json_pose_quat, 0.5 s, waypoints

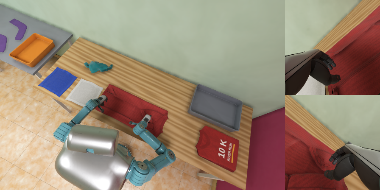R 447 -142 86, 16 -4 -99, 96 -21 17, 32, tips 15 23 125, 21 70 125, 4 70 125. L 425 269 72, 5 1 -100, -100 -8 -5, 29, tips 15 -25 124, 21 -69 126, 4 -69 125. Base. Camera 77 -178 1296, 43 13 -90, 44 -90 8
{"right": {"position": [0.447, -0.142, 0.086], "rotation": [0.066, 0.776, 0.625, 0.053], "gripper": 0.032, "thumb": [0.015, 0.023, 0.125], "index": [0.021, 0.070, 0.125], "middle": [0.004, 0.070, 0.125]}, "left": {"position": [0.425, 0.269, 0.072], "rotation": [0.019, -0.735, 0.677, -0.017], "gripper": 0.029, "thumb": [0.015, -0.025, 0.124], "index": [0.021, -0.069, 0.126], "middle": [0.004, -0.069, 0.125]}, "base": [0.000, 0.000, 0.000]}

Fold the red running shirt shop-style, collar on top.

{"right": {"position": [0.503, -0.177, 0.058], "rotation": [0.004, 0.839, 0.544, 0.002], "gripper": 0.031}, "left": {"thumb": [0.015, -0.024, 0.125]}}
